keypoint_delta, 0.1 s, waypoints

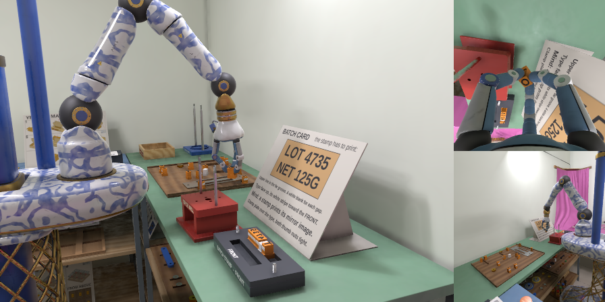R 9 269 1157, 8 100 5, 100 -8 4, 14, tips 0 -19 147, 7 4 143, -15 9 147. Base. Camera 422, -1 18 98, 100 3 0

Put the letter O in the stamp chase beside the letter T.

R526503424519499512487502491t500510496i499499500m508488494 B500500500
